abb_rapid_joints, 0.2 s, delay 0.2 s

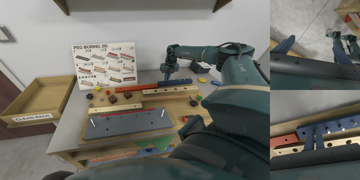R joints 94 71 -111 62 -81 76 -163, 452 -585 61, -1 -1 -100, -45 -89 1, 6. L joints 47 114 -32 108 111 -101 4, 271 514 289, 0 0 -100, 0 -100 0, 110. Torso joints 426. Base. Head -36 42. Camera 97 -49 500, 60 -44 -67, -59 -81 0
T_ROB_R: MoveAbsJ [93.9,70.6,-110.9,62.4,-81.1,76.1,-162.7], vmax, fine, tool0;
T_ROB_R: g_MoveTo 6.5;
T_ROB_L: MoveAbsJ [46.9,113.7,-31.9,107.6,110.9,-101.2,4.3], vmax, fine, tool0;
T_ROB_L: g_MoveTo 110.0;
Set_torso [425.6];
Set_base [0.0,0.0,0.0];
Set_head [-35.9,41.9];

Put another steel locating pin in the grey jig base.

T_ROB_R: MoveAbsJ [98.9,74.3,-108.9,76.1,-85.4,81.2,-152.2], vmax, fine, tool0;
T_ROB_R: g_MoveTo 0.0;
Set_base [-0.2,-0.1,0.0];
